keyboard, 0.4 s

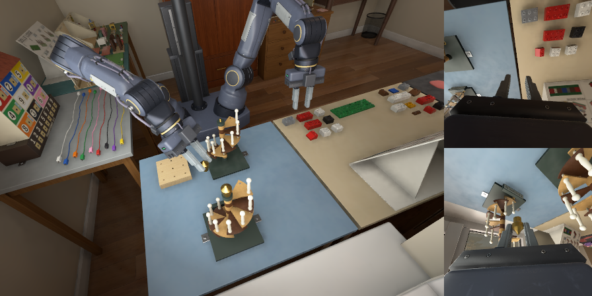R -90 438 362, 53 80 -30, 49 0 87, 25. L 236 440 600, 3 98 -20, 99 0 12, 32. Base. Camera 1363, -7 72 69, 100 9 0

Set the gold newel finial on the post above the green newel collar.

R> d24 r37 w81 q4 x24
